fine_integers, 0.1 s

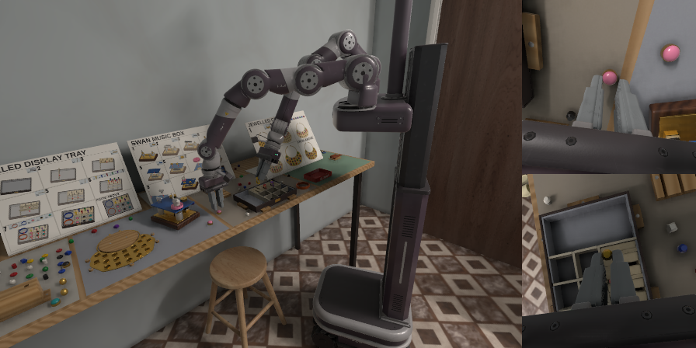R 426 198 84, 25 50 -83, 86 -50 -4, 11. L 524 391 35, -1 -1 -100, 46 89 -1, 18. Base. Camera -18 1133 497, 40 -84 -36, -91 -40 -7
42645,19770,8447,-23739,-13496,-6987,1110,52431,39079,3496,-7512,-30483,204,1810,0,0,0

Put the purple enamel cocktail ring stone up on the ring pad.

42892,20845,6442,-23399,-14091,-7393,0,52416,39039,3510,-7512,-30474,206,1810,-2,0,0
